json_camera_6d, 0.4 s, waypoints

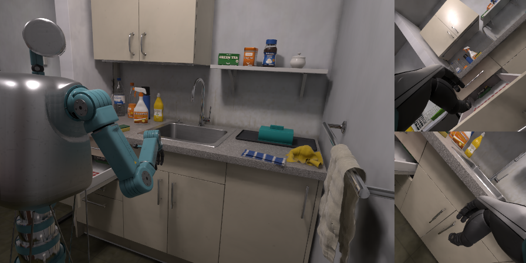R -206 175 1252, -3 94 34, 17 -33 93, 40, tips 15 19 124, 21 74 125, 4 75 125. L -849 181 1234, 25 45 86, -27 88 -39, 35, tips 15 -22 124, 22 -72 126, 4 -71 125. Base. Camera 706, 5 -97 -25
{"right": {"position": [-0.206, 0.175, 1.252], "rotation": [-0.986, -0.083, 0.147, 0.167, -0.327, 0.930], "gripper": 0.040, "thumb": [0.015, 0.019, 0.124], "index": [0.021, 0.074, 0.125], "middle": [0.004, 0.075, 0.125]}, "left": {"position": [-0.849, 0.181, 1.234], "rotation": [0.928, 0.135, -0.346, -0.272, 0.882, -0.385], "gripper": 0.035, "thumb": [0.015, -0.022, 0.124], "index": [0.022, -0.072, 0.126], "middle": [0.004, -0.071, 0.125]}, "base": [0.000, 0.000, 0.000]}

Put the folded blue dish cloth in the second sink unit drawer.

{"right": {"position": [-0.201, 0.080, 1.228], "rotation": [-0.986, -0.083, 0.147, 0.166, -0.328, 0.930], "gripper": 0.041, "thumb": [0.015, 0.019, 0.124], "index": [0.021, 0.074, 0.125], "middle": [0.004, 0.075, 0.125]}, "left": {"position": [-0.844, 0.085, 1.209], "rotation": [0.928, 0.134, -0.347, -0.272, 0.882, -0.386], "gripper": 0.035, "thumb": [0.015, -0.022, 0.124], "index": [0.022, -0.072, 0.126], "middle": [0.005, -0.071, 0.125]}, "base": [0.000, 0.000, 0.000]}
